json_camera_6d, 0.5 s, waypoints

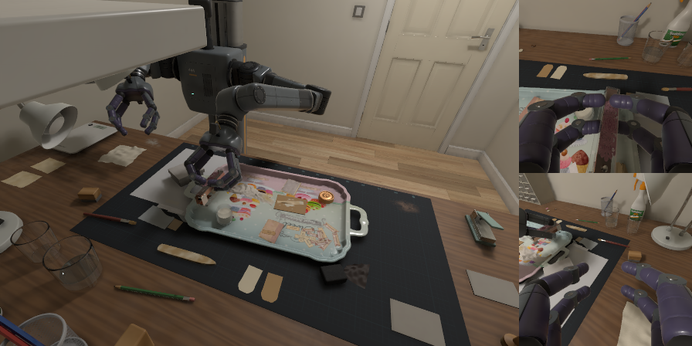R -404 -148 797, 12 94 -31, -99 8 -15, 53, tips 22 -36 176, 22 36 176, -22 36 176, -22 -36 176. L -133 45 649, -22 94 -25, -97 -17 19, 4, tips 22 14 152, 22 -10 153, -22 -13 154, -22 15 155. Camera 506, 3 -81 -59
{"right": {"position": [-0.404, -0.148, 0.797], "rotation": [0.116, -0.326, -0.938, -0.986, 0.075, -0.149], "gripper": 0.053, "thumb": [0.022, -0.036, 0.176], "index": [0.022, 0.036, 0.176], "middle": [-0.022, 0.036, 0.176], "ring": [-0.022, -0.036, 0.176]}, "left": {"position": [-0.133, 0.045, 0.649], "rotation": [-0.132, -0.282, -0.950, -0.967, -0.174, 0.186], "gripper": 0.004, "thumb": [0.022, 0.014, 0.152], "index": [0.022, -0.010, 0.153], "middle": [-0.022, -0.013, 0.154], "ring": [-0.022, 0.015, 0.155]}}

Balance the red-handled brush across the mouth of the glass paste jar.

{"right": {"position": [-0.404, -0.147, 0.797], "rotation": [0.116, -0.326, -0.938, -0.986, 0.075, -0.149], "gripper": 0.052, "thumb": [0.022, -0.036, 0.175], "index": [0.022, 0.036, 0.176], "middle": [-0.022, 0.036, 0.176], "ring": [-0.022, -0.036, 0.176]}, "left": {"position": [-0.136, 0.070, 0.664], "rotation": [-0.118, -0.279, -0.953, -0.973, -0.159, 0.167], "gripper": 0.000, "thumb": [0.022, 0.015, 0.153], "index": [0.022, -0.005, 0.150], "middle": [-0.022, -0.005, 0.150], "ring": [-0.022, 0.004, 0.150]}}
